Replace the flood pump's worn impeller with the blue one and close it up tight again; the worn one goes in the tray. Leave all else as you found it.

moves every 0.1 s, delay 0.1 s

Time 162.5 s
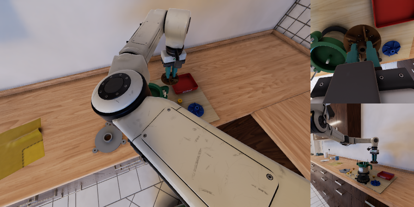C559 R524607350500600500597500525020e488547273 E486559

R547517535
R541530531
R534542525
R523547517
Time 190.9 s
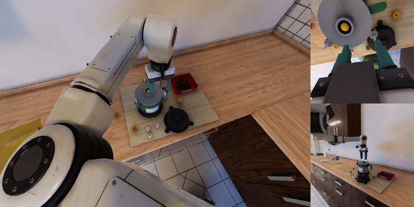C559 R509601320500600500596500528056e471547246 E486559

R543546474
R536554479
R526553484e510530497
R514544491
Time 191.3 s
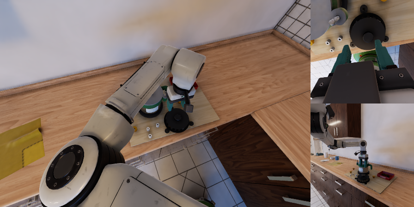C559 R527619308500600500596500528056e474559245 E486559

R505529496
R502513499
R500503500
hold
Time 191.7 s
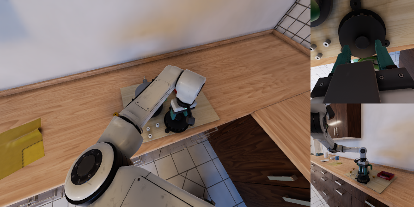C559 R531632306500600500596500528056e477566243 E486559

hold
R500506500500500500497
R500512500
R500515500
R500514500
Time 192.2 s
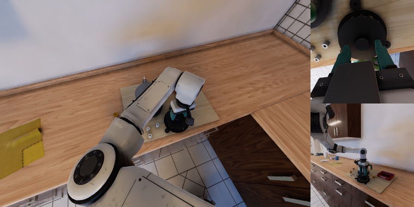C559 R531635306500600500596500528056e477567243 E486559

R500509499
R500503499
R500500500
hold
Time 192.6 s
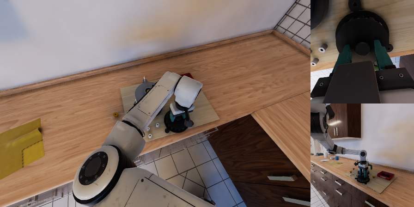C559 R531639306500600500596500528053e478569243 E486559

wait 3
R500499500500500500460
R500500500500500500460
R500500500500500500460
hold
hold
R500499500500500500460
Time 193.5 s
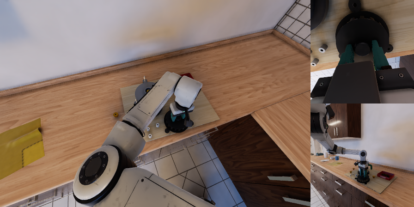C559 R531639306500600500596500528039e478569243 E486559

R500499500500500500464
hold
R501492499
R501480499
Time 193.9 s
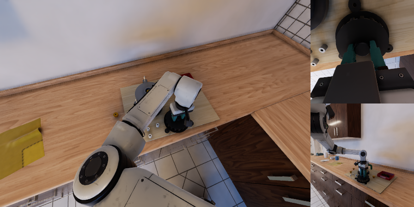C559 R531639306500600500596500528035e478569243 E486559

R502464499e492481504
R504448498e491474507
R507439496e492473509
R510437493e493471511
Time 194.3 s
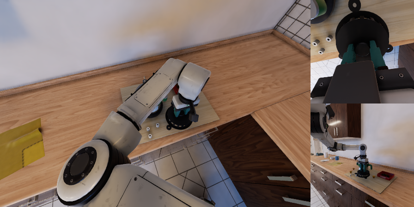C559 R532622305500600500596500528035e476563244 E486559

R507440495e494471511
R500445500e495471509
R486458509
R467476520
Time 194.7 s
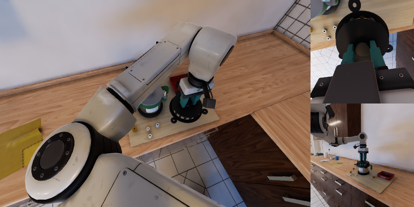C559 R533597304500600500596500528035e473551249 E486559

R453490529
R447497533
R445500533e497490498
R444500533e499489503
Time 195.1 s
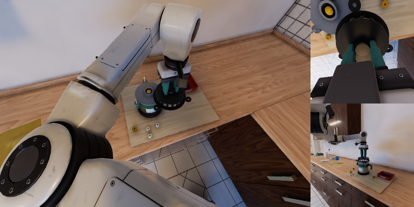C559 R514593316501600499596499528035e471545247 E486559

R451501529e501492506
R463504523
R477505514
R490503506
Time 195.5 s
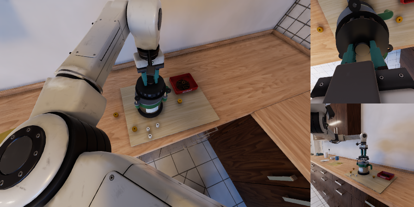C559 R496594327501600499596499528035e471542249 E486559

hold
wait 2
R500499500
R500501500
R500505500
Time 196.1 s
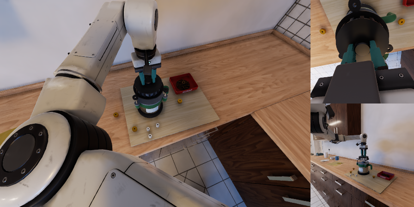C559 R494595328500600500596500528035e471542249 E486559

R500508500
R500508500
R501506500
hold
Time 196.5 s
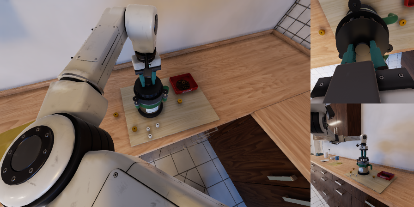C559 R494598328500600500596500528035e472544249 E486559

hold
hold
R500506500
R500513500
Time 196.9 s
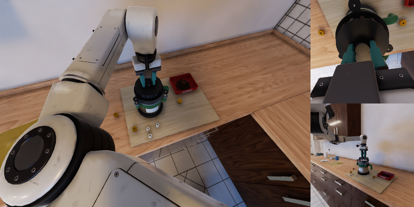C559 R494599328500600500596500528035e472544249 E486559

R500516500
R500514500
R500509499
hold
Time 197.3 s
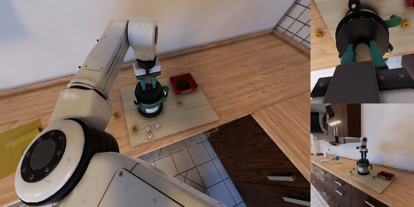C559 R494605328500600500596500528035e473548249 E486559

hold
hold
R500500500500500500513
hold
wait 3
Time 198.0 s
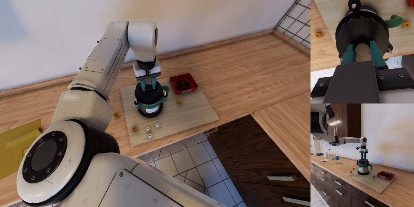C559 R494605328500600500596500528035e473548249 E486559

hold
R500492500
R500480500e497486501
R501474494
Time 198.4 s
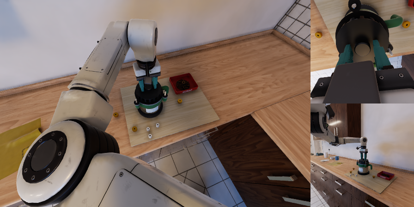C559 R494604328500600500596500528048e473548249 E486559

R501476483
R501488468500501500500
R501504452
R502522446500501500500e489515450
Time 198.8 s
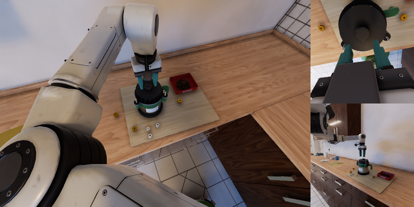C559 R494595321500600500596500527048e469543243 E486559

R502536449
R502547454
R502552458499501499500
R501553462e506527461
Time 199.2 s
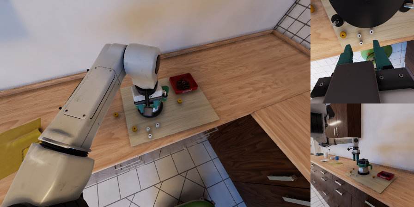C559 R495610300500600501596500527048e466553222 E486559

R501554465500501500500e508524464
R501550473
R501541485500501500500
R500528495
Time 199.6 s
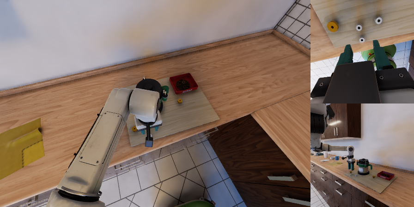C559 R495632286500600500597500525048e470564207 E486559

R500512499
R500502499
hold
hold
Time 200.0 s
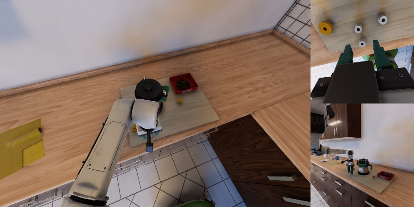C559 R495639284500600500597500525048e471568206 E486559

R500507500500500500486
R500514500
R500517500
R500516500
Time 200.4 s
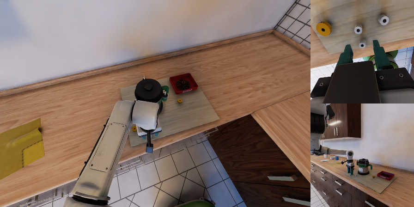C559 R495641284500600500597500525048e472569206 E486559

R500510500
hold
hold
hold
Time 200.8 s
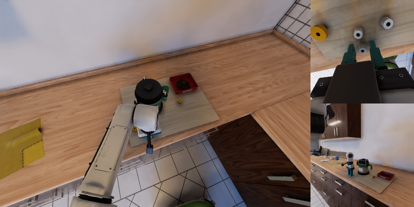C559 R495647284500600500597500525034e473571206 E486559

hold
hold
R500500500500500500466
hold
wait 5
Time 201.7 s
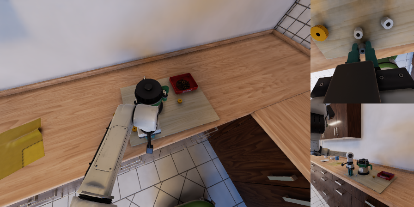C559 R495647284500600500597500525015e473571206 E486559

hold
R500492500
R500478500
R500461503e490480503
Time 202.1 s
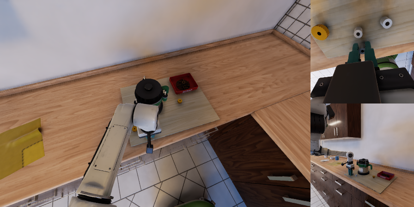C559 R495645284500600500597500525014e473571206 E486559

R499446509e487472510
R498438515500499500500e487470516
R498436519e489470522
R498439526e490469529
